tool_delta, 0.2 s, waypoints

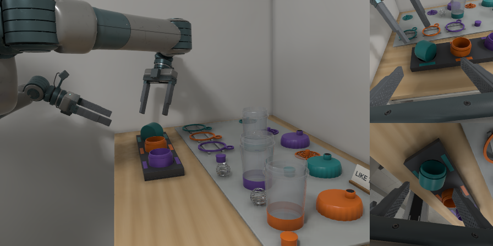R -141 300 1306, -24 88 -41, 86 0 -50, 96. L -302 295 1236, 85 50 17, 19 0 -98, 128. Base. Camera 427, -2 26 96, 100 7 0

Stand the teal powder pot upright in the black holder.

R500500513499498499500 L500500500500500500500 B500500500
